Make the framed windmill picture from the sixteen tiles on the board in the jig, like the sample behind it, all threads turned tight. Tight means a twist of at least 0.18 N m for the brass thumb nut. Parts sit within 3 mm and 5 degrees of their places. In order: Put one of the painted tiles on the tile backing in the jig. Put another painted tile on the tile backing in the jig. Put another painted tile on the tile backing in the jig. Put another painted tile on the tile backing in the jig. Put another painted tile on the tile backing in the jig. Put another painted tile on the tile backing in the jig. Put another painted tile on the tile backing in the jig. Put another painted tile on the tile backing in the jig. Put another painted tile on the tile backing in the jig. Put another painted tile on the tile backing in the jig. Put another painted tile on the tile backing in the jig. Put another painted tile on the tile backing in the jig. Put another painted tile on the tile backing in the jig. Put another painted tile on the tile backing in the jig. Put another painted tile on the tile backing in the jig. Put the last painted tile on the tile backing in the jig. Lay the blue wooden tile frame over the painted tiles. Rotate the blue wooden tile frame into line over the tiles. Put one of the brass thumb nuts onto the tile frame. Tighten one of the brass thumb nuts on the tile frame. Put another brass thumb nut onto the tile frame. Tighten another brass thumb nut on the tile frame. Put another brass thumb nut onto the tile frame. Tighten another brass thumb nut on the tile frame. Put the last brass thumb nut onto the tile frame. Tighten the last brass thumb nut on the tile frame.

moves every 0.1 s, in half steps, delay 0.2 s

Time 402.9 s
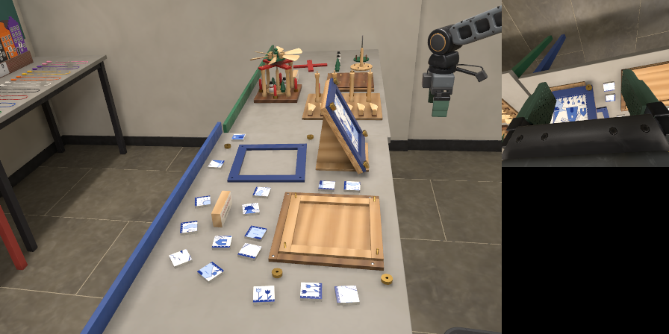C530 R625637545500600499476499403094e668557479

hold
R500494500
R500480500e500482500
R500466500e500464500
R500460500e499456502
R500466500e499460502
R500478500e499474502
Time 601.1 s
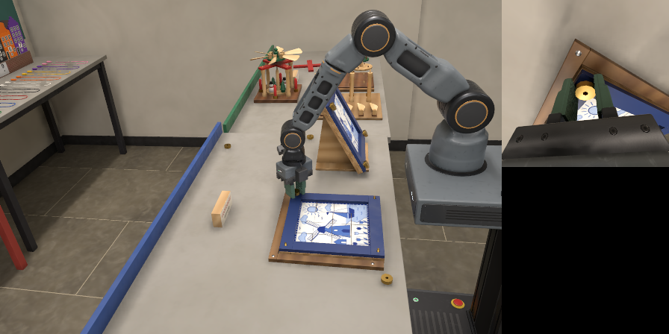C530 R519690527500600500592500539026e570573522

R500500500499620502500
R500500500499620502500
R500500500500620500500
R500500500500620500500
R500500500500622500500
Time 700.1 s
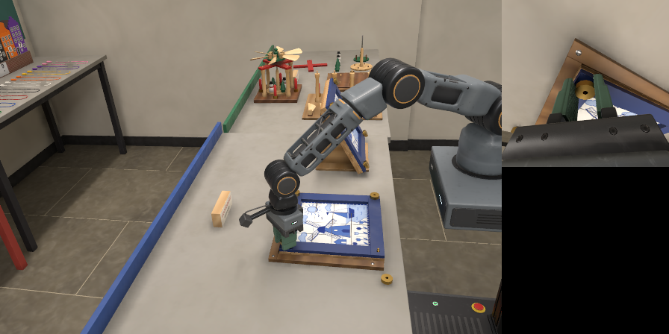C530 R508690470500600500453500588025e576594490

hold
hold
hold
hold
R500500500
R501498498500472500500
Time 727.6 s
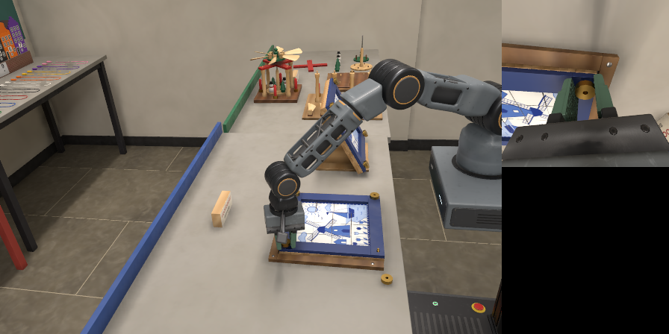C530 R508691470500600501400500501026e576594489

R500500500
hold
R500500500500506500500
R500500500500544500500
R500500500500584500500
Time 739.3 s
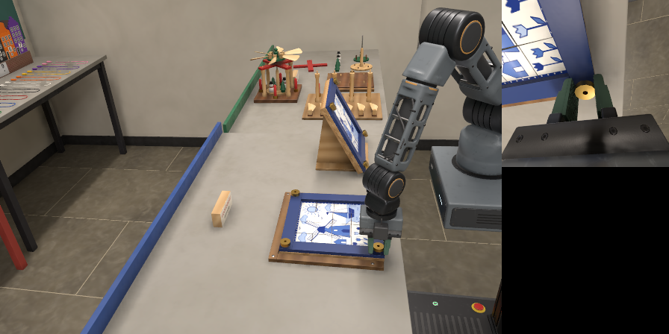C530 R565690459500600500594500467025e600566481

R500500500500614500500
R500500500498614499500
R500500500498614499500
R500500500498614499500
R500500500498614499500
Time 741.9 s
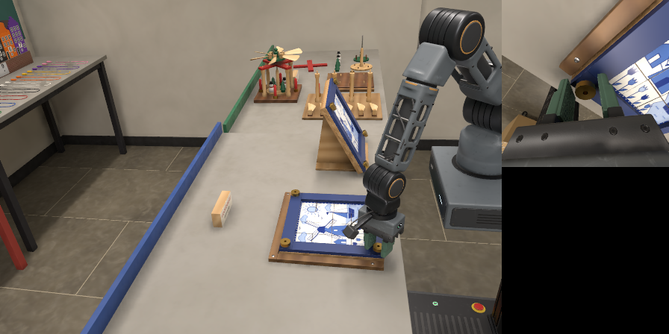C530 R565690459500600500429500570035e600566481

R500500500502382501500
R500500500502380501500
R500500500501380498500
R499500502501380498500
R499500502500380500500
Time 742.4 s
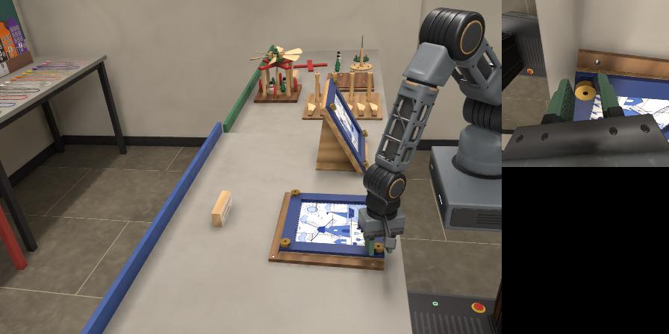C530 R565690459499600500402499478035e600566481

R500500500500380500500
R500498500502380501500
R500500500502382501500
R500500500500380500500
R500500500501380498500
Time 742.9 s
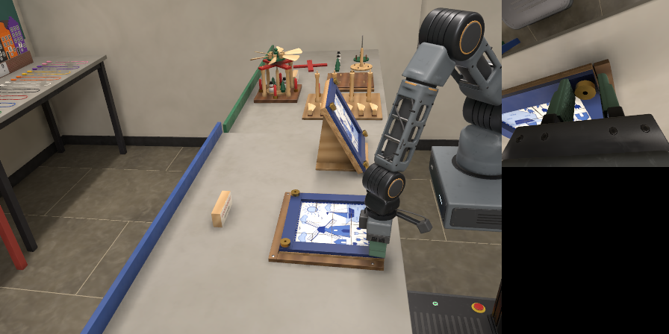C530 R565690459500600500477500403035e600566481

R500500500502380501500
R500500500502380501500
R500500500500380500500
R500500500501380498500
R502500501500380500500
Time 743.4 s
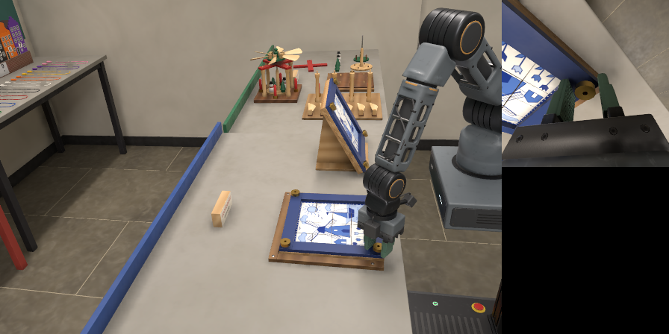C530 R565690459500600500577501436035e600566481

R500500500500380500500
R499498502502380501500
R500500500502380501500
R500500500500380500500
R500500500500380500500
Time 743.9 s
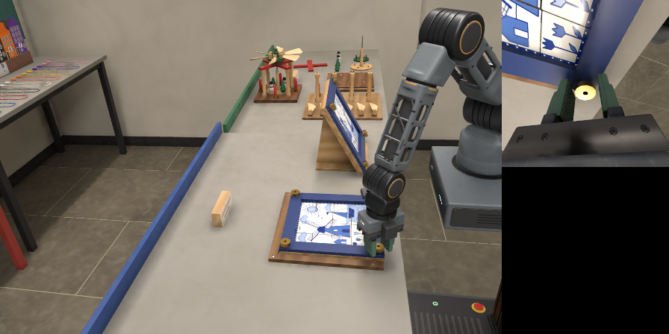C530 R565690459500600500591500541035e600566481

R500500500500382500500
R500500500502382501500
R500500500502388501500
R500500500500428500500
R500500500500474500500
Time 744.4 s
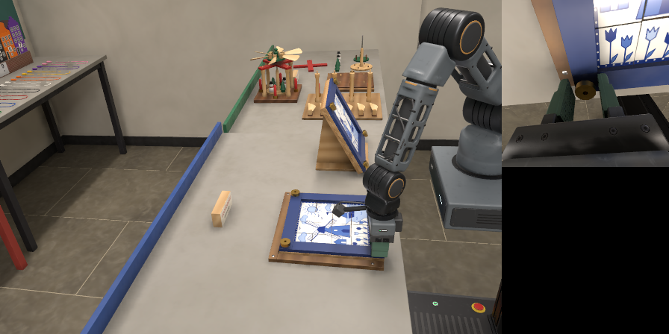C530 R565690459500600500504500600035e600566481

hold
hold
R500500500500500500489
hold
hold
hold
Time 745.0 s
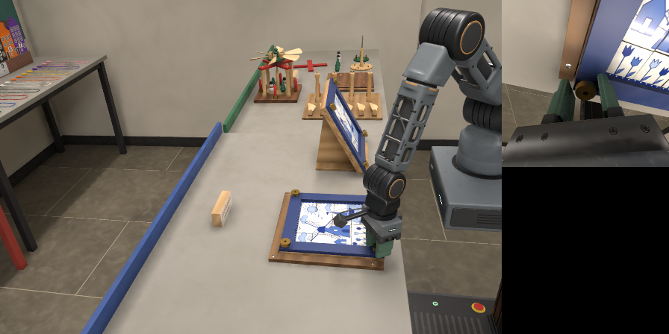C530 R565690459500600500472500596035e600566481

hold
hold
R500498500500508500500
R500500500500550500500
R500500500498594499500
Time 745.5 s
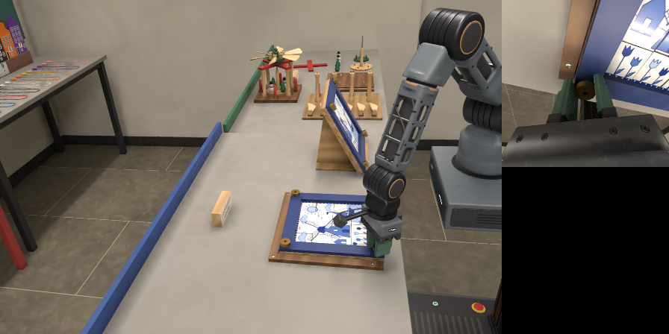C530 R565690459500600500472500596026e600566481

R500500500498616499500
R500500500500620500500
R500500500500620500500
R500500500500620500500
R500500500500620500500
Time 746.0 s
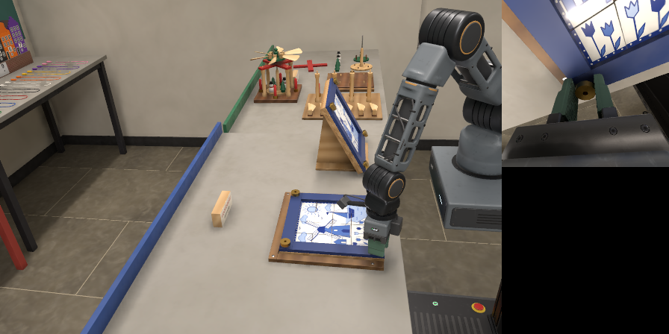C530 R565690459500600500558500581026e600566481

R500500500499620502500
R500500500497620501500
R500500500498620499500
R500500500500620500500
R500500500500620500500
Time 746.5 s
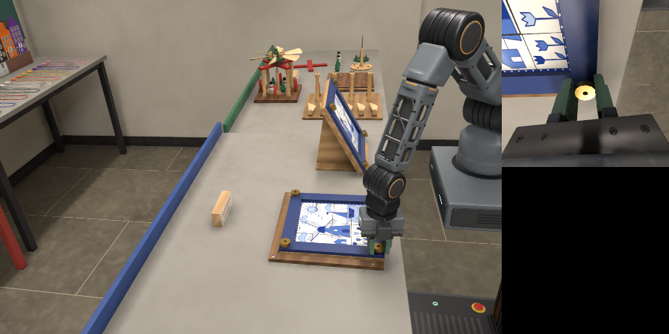C530 R565690459500600500599500483026e600566481

R500500500498620499500
R500500500498620499500
R500500500500620500500
R500500500500620500500
R500500500499620502500
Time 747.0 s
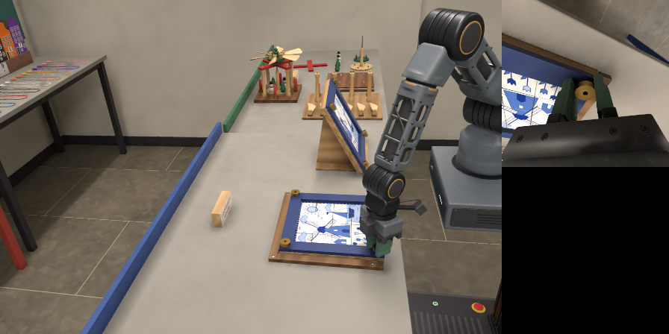C530 R565690459500600500528500404026e600566481

R500500500499620502500
R500500500498620499500
R500500500498620499500
R500500500500620500500
R500500500500620500500
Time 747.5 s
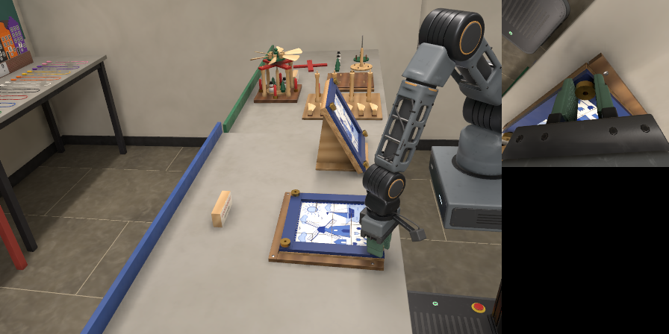C530 R565690459500600500426500433026e600566481

R500500500499618502500
R500500500499620502500
R500500500500620500500
R500500500498612499500
R500500500499572502500
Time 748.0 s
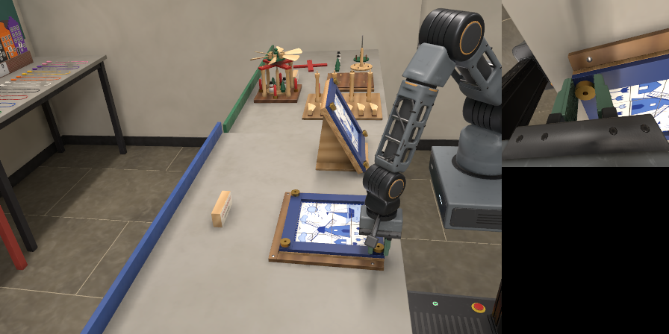C530 R565690459500600500407500536026e600566481

hold
R500500500500504500500
hold
hold
R500498500500498500509
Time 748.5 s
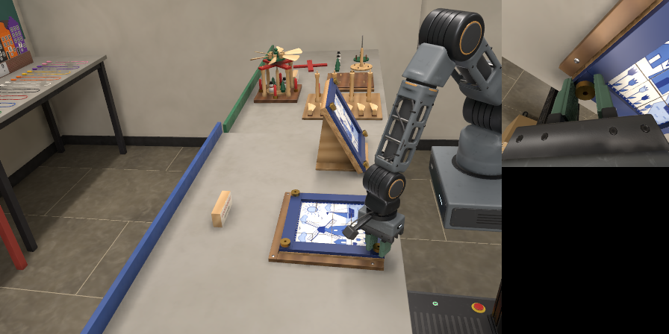C530 R565690459500600500431500572026e600566481

hold
R500498500500500500500
hold
hold
hold
R500502500500492500500
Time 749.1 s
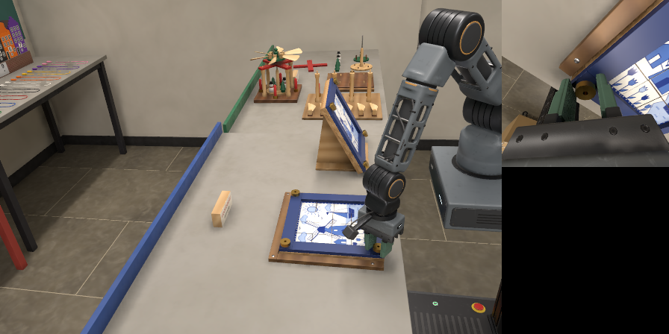C530 R565690459500600500430500572035e600566481

R500502500500450500500
R500500500500406500500
R501498503500384500500
R499500502500380500500
R500500500500380500500
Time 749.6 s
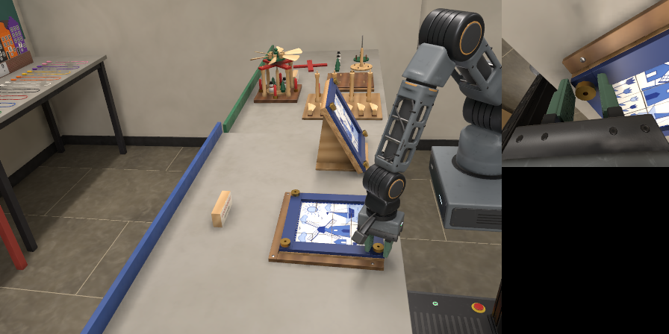C530 R565690459500600500410500543035e600566481

R500500500502380501500
R500500500502380501500
R500500500501380498500
R500500500501380498500
R500500500500380500500
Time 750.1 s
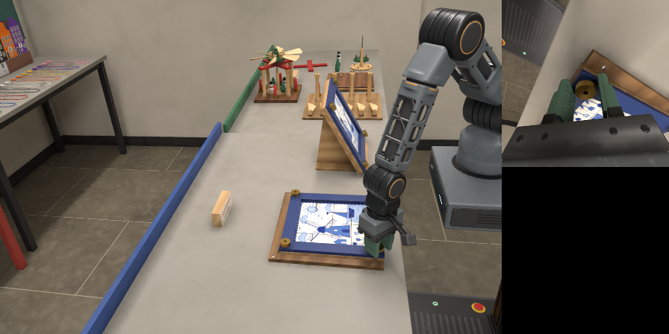C530 R565690459499600500422500438035e600566481

R500500500502380501500
R500500500502382501500
R500500500500380500500
R500500500500380500500
R500498500500380500500
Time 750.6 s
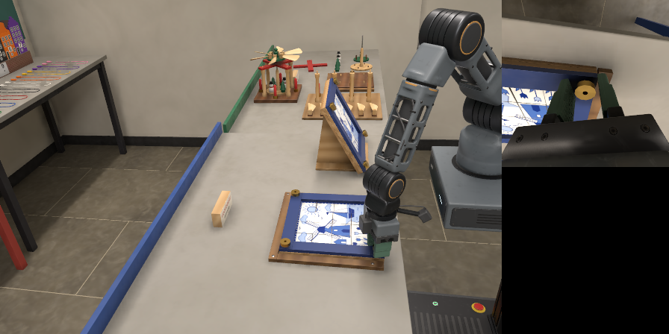C530 R565690459500600500521501402035e600566481

R500500500502382501500
R500500500502382501500
R500500500503380499500
R500500500501380498500
R499500502500380500500
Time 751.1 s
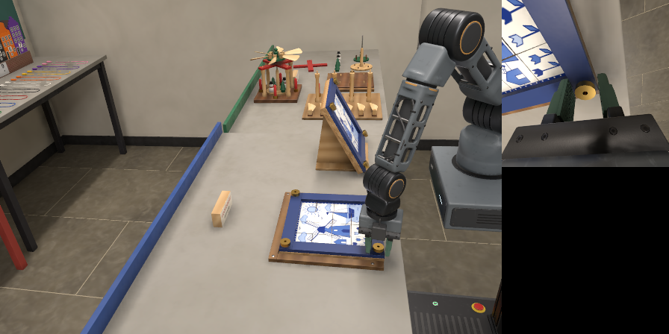C530 R565690459500600500597500476035e600566481

R499500502500380500500
R500500500500380500500
R500500500502380501500
R500500500502380501500
R502498501500380500500
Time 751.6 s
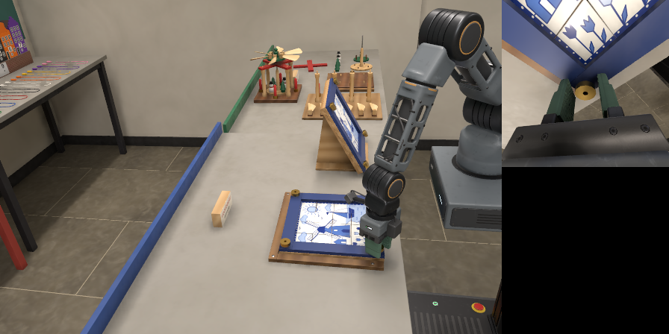C530 R565690459500600500564500577035e600566481

R500500500500390500500
R500500500500430500500
R500500500
R500500500500496500500
hold
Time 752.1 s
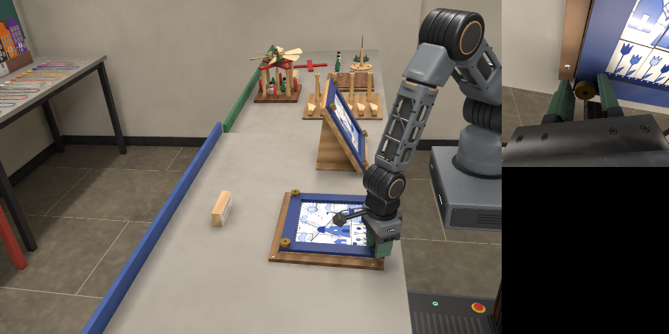C530 R565690459500600500473500596035e600566481

R500500500500500500489
hold
hold
hold
hold
hold
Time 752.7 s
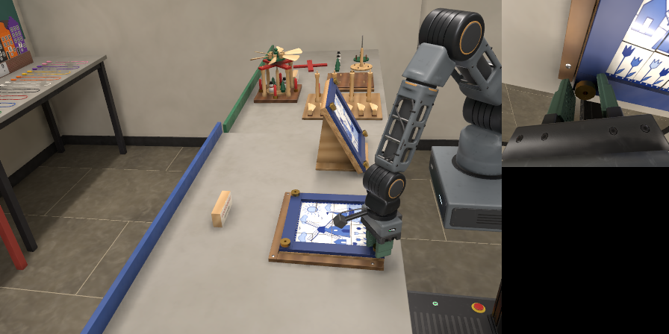C530 R565690459500600500472500596029e600566481

R500500500500510500500
R500500500500550500500
R500500500500594500500
R500500500500616500500
R500500500500620500500
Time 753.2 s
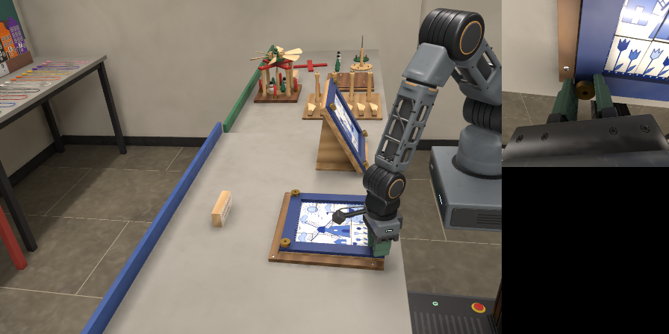C530 R565690459500600500496500600026e600566481

R500500500498620499500
R500500500497620501500
R500500500499620502500
R500500500500620500500
R500500500498620499500
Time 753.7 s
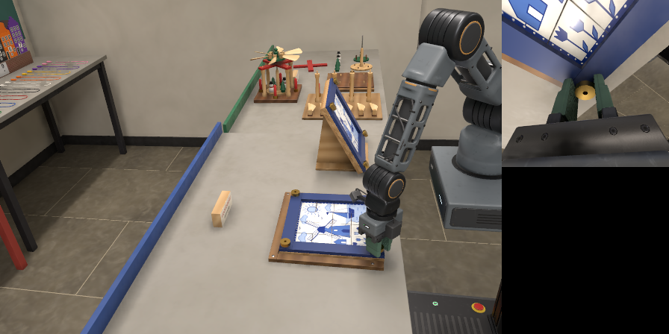C530 R565690459500600500588500548026e600566481

R500500500498620499500
R500500500500620500500
R500500500500620500500
R500500500500620500500
R500500500498620499500
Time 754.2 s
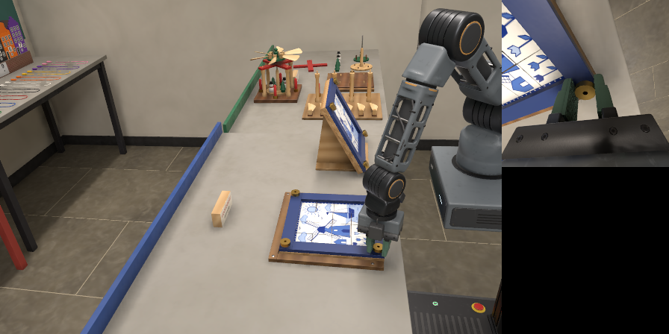C530 R565690459500600500582500442026e600566481

R500500500498620499500
R500500500500620500500
R500500500500620500500
R500500500499620502500
R500500500499622502500
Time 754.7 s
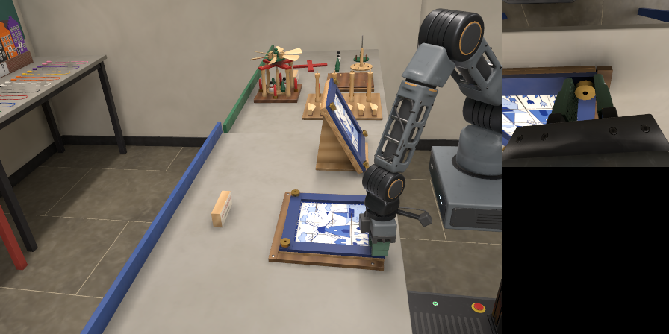C530 R565690459500600500484501401026e600566481

R500500500498622499500
R500500500498620499500
R500500500499620502500
R500500500499620502500
R500500500500618500500
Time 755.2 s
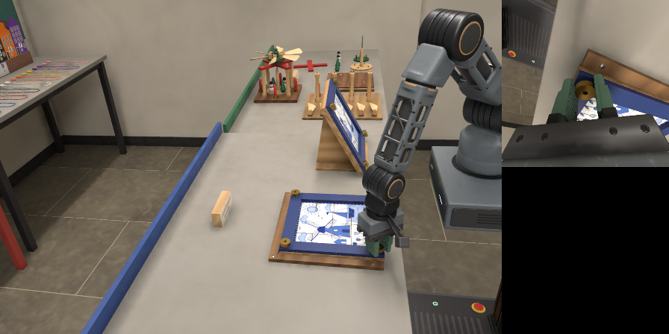C530 R565690459500600500404500471026e600566481

R500500500498620499500
R500500500497612501500
R500500500500570500500
R500500500500526500500
hold
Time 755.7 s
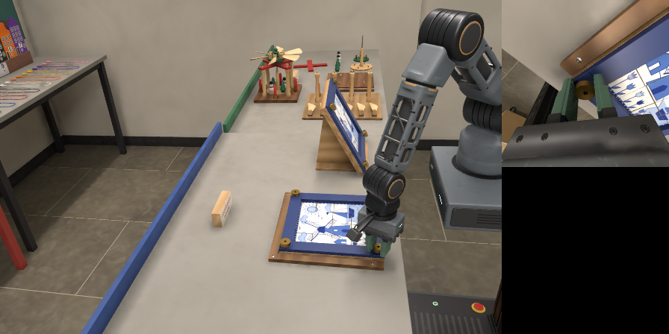C530 R565690459500600500427500568026e600566481

hold
R500500500500498500509
hold
hold
hold
hold
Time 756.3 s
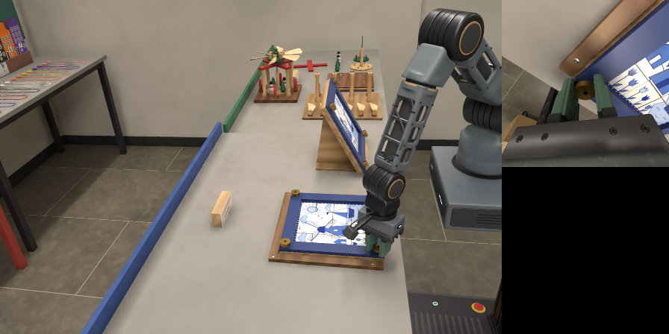C530 R565690459500600500430500572026e600566481

hold
R500498500500492500500
R500498500500452500500
R500500500500406500500
R500500500502384501500
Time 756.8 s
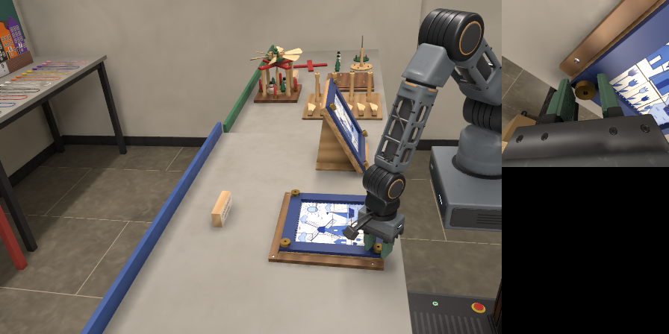C530 R565690459500600500429500570035e600566481

R500500500502382501500
R500500500500382500500
R499500502501380498500
R499500502501380498500
R500500500500380500500
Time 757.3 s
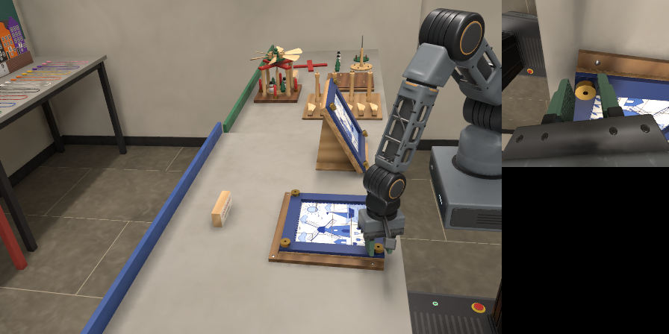C530 R565690459500600500402500478035e600566481

R500500500500380500500
R500500500502380501500
R500500500502380501500
R502500501500380500500
R500500500500380500500
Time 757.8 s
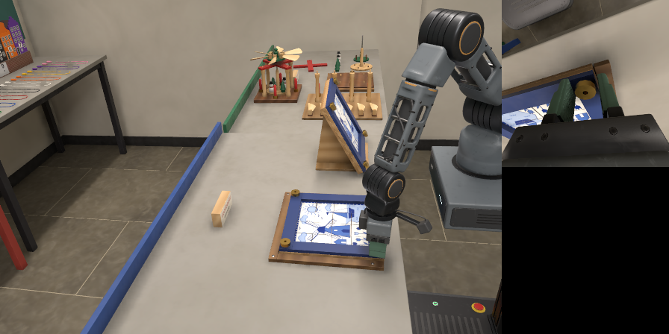C530 R565690459500600500477500403035e600566481

R500500500500380500500
R500500500502380501500
R500500500502380501500
R500500500501382498500
R500500500501380498500
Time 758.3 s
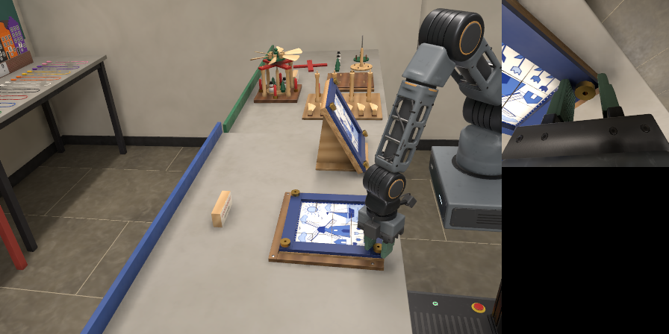C530 R565690459500600500577500437035e600566481

R500500500500380500500
R500498500502380501500
R500498500502380501500
R500500500500380500500
R499500502500382500500
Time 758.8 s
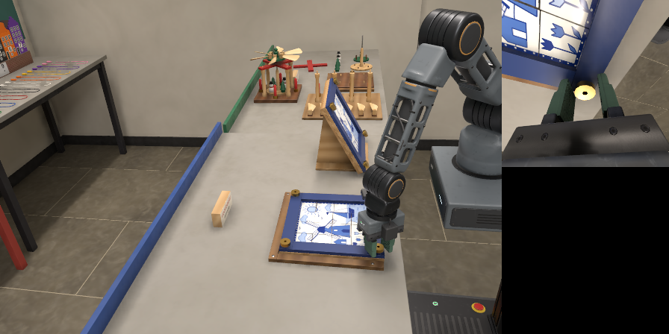C530 R565690459500600500591500541035e600566481

R499500502500380500500
R500500500500380500500
R500500500500388500500
R500500500502430501500
hold
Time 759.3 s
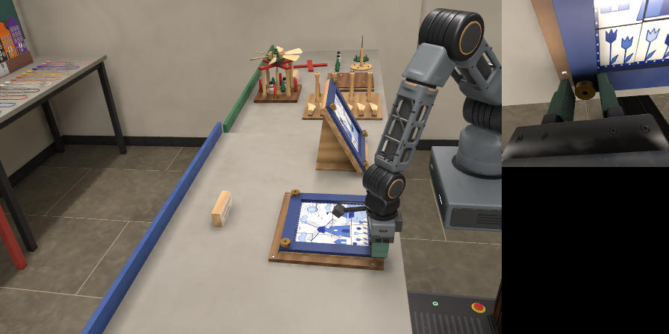C530 R565690459500600500503500600035e600566481

R500500500500496500500
hold
hold
R500500500500502500489
hold
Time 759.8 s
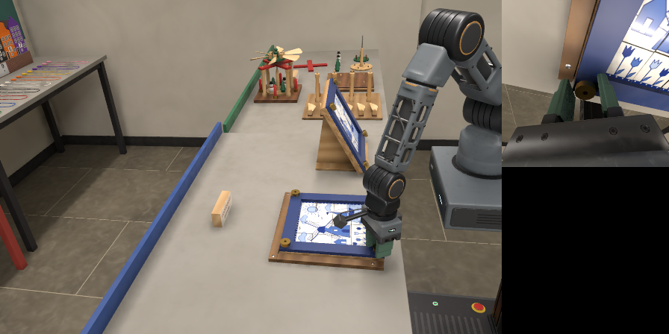C530 R565690459500600500471500596035e600566481

R500500500500500500500
hold
hold
hold
R500500500500508500500
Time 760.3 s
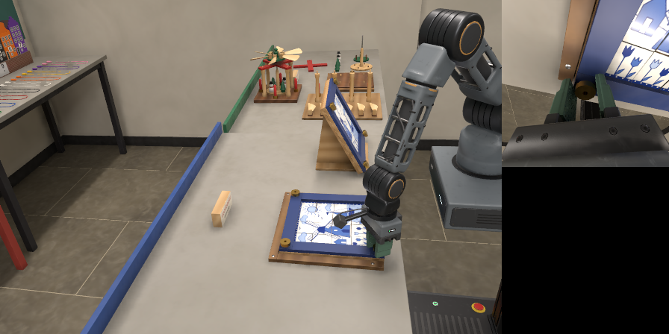C530 R565690459500600500472500596026e600566481

R500500500500550500500
R500500500500594500500
R500500500500614500500
R500500500498620499500
R500500500497620501500
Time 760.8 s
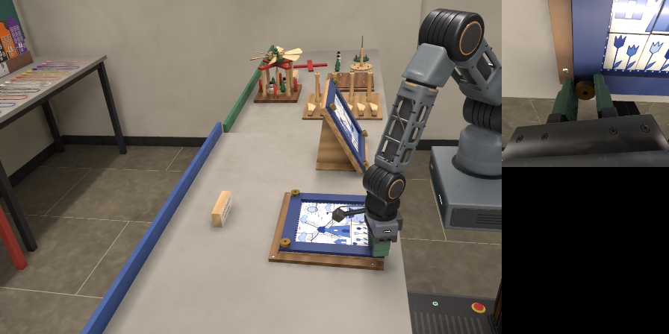C530 R565690459500600501507499600026e600566481

R500500500499620502500
R500500500500620500500
R500500500498620499500
R500500500498618499500
R500500500500620500500
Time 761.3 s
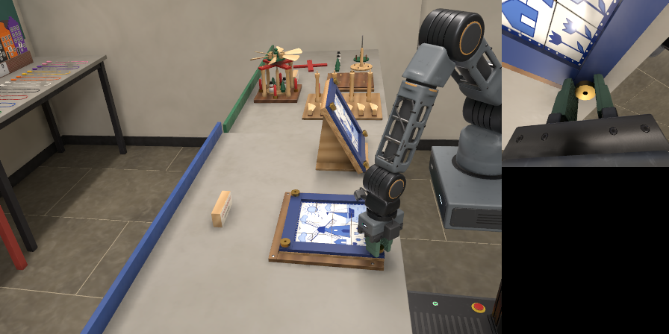C530 R565690459500600500593500537026e600566481

R500500500500620500500
R500500500500620500500
R500500500500620500500
R500500500497620501500
R500500500497620501500
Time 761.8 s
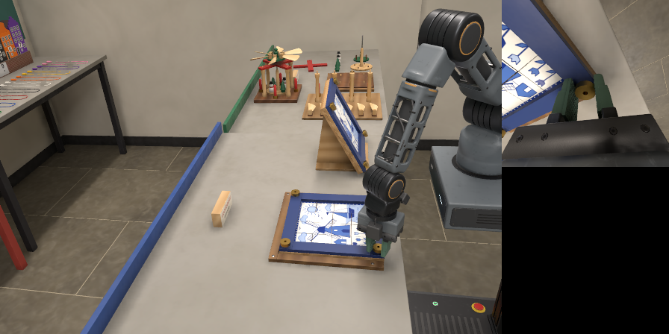C530 R565690459500600501574500433026e600567480

R500500500500620500500
R500500500500620500500
R500500500498620499500
R500500500498618499500
R500500500500620500500
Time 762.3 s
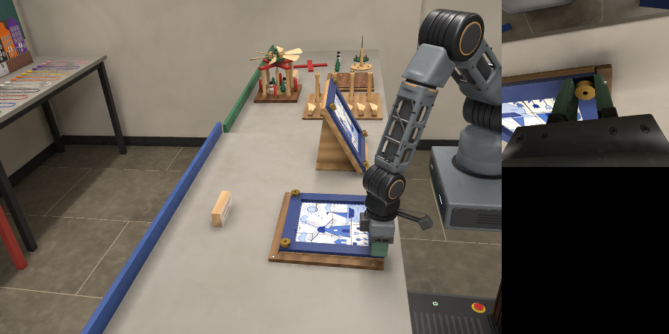C530 R565691459500600501473501404026e600567480

R500500500499620502500
R500500500499620502500
R500500500500620500500
R500500500498620499500
R500500500497620501500
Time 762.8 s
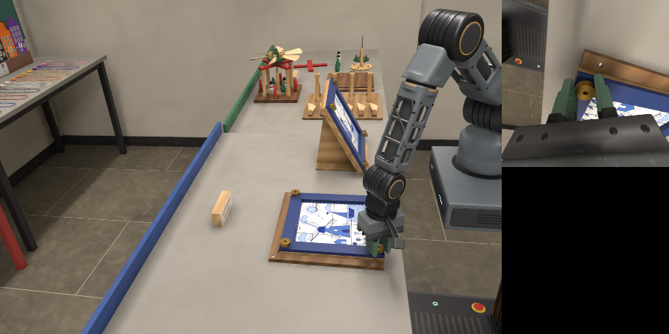C530 R565691459500600500402500482026e600567480

R500500500500612500500
R500500500500570500500
R500500500500526500500
hold
hold
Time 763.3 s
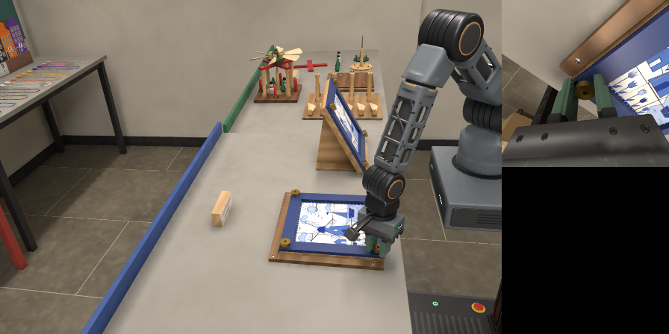C530 R565691459500600500429500570026e600567481

R500500500500500500509
hold
hold
hold
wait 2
R500500500500492500500
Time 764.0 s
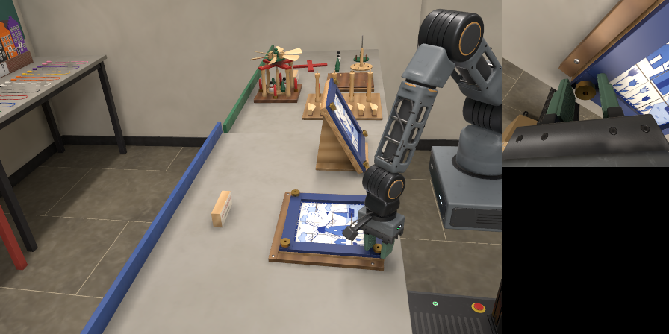C530 R565691459500600500431500572035e600567481

R500500500500452500500
R500500500500408500500
R500498500500386500500
R499498502500384500500
R499500502500384500500
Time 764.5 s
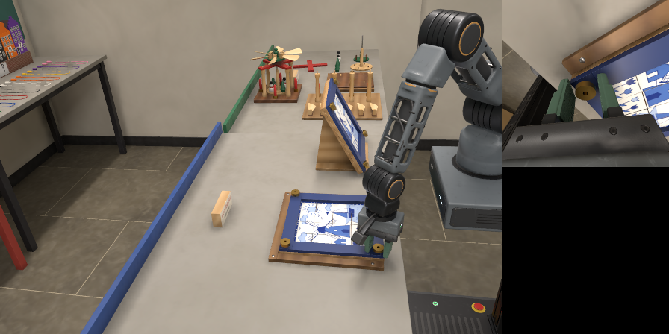C530 R565691459500600500410500544035e600567480

R500500500502382501500
R500500500502382501500
R500500500500384500500
R500500500501384498500
R500500500500384500500
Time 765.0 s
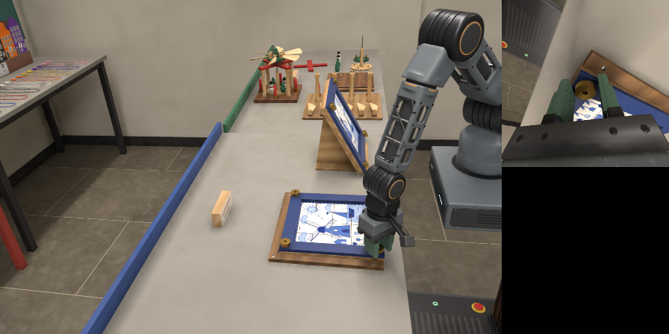C530 R565691459500600501419500441035e600567480

R500500500500382500500
R502500501502382501500
R500500500502384501500
R500500500500384500500
R500500500501382498500
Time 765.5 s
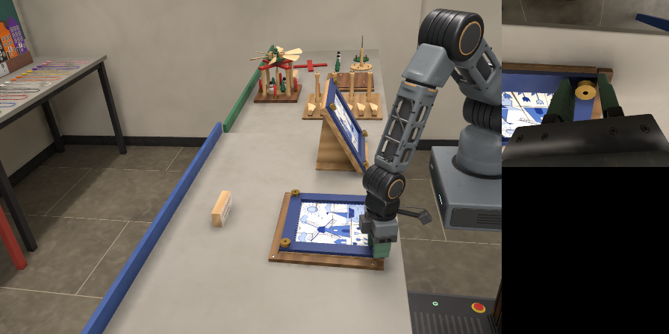C530 R565691459500600500515500401035e600567481

R500500500503382499500
R500500500502384501500
R500500500500392500500
R499500502500430500500
hold
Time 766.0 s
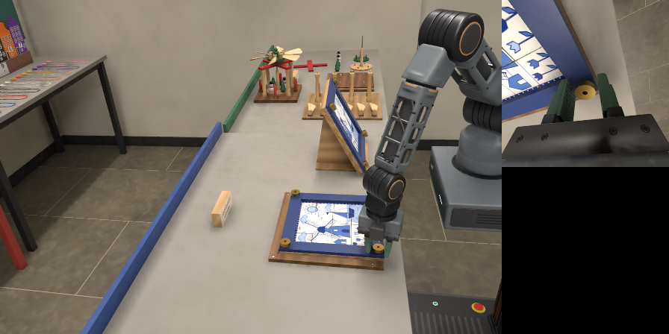C530 R565691459500600501594500467035e600567480

R500500500
hold
R500498500500500500465
hold
hold
